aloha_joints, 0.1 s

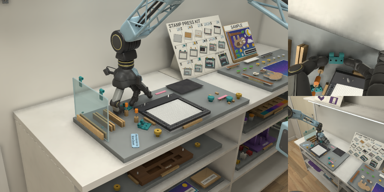R joints -45 56 -20 80 20 48 76, 728 426 874, 2 -3 -100, 56 -83 3, 44, tips 0 -34 158, 30 124 157, 0 33 160, -30 125 157. Torso joints 540. Base. Camera -283 802 1439, 83 -37 -43, -39 -92 3
[-0.793, 0.973, -0.351, 1.394, 0.350, 0.833, 1.331, 0.29, 0.000, -0.034, 0.158, 0.030, 0.124, 0.157, 0.000, 0.033, 0.160, -0.030, 0.125, 0.157, 0.540, 0.000, 0.000, 0.000]

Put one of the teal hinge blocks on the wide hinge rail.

[-0.795, 0.974, -0.352, 1.394, 0.349, 0.833, 1.332, 0.22, 0.000, -0.029, 0.158, 0.030, 0.124, 0.158, 0.000, 0.028, 0.160, -0.030, 0.125, 0.157, 0.540, 0.000, 0.000, 0.000]
